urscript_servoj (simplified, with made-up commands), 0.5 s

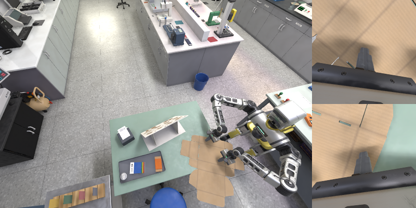R joints 98 34 -99 108 -106 77 76, 485 -107 18, 36 0 -93, -1 -100 0, 0. L joints 108 29 -110 109 -100 70 81, 473 86 18, 36 0 -93, -1 -100 0, 0. Torso joints 236. Base. Camera 1051 133 1241, -17 -53 -83, -95 32 -1
right: servoj([1.7124, 0.5999, -1.7352, 1.8784, -1.8461, 1.3525, 1.3303])
right: rq_move(255)
left: servoj([1.8803, 0.5079, -1.9270, 1.8941, -1.7448, 1.2213, 1.4206])
left: rq_move(255)
set_torso([0.236])
set_base([0.000, 0.000, 0.0000])

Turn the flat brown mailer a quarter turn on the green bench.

right: servoj([1.7058, 0.6078, -1.7411, 1.9475, -1.8503, 1.3716, 1.3848])
left: servoj([1.8752, 0.5197, -1.9375, 1.9084, -1.7458, 1.2254, 1.4213])
